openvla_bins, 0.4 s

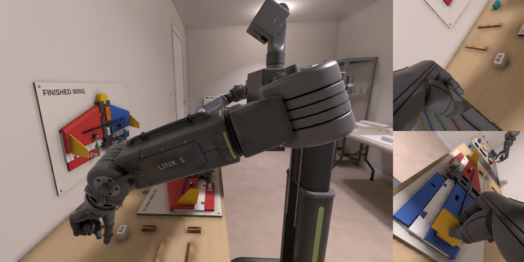R 13 89 1108, -7 98 20, -14 19 -97, 0, tips 13 33 105, 14 45 106, 6 37 56, -8 35 49, -18 34 45. L -200 225 408, 3 97 23, 87 8 -48, 6, tips 13 -26 105, 13 -52 105, 6 -37 62, -8 -34 55, -18 -32 50. Base. Camera 426, -3 -97 -23

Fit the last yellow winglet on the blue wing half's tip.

128 132 129 125 125 127 1 128 128 128 128 128 128 128 128 128 128 128 128 128 128 128 128 128 128 128 128 128 19 128 128 128 128 128 128 128 128 128 128 128 128 128 128 128 128 128 128
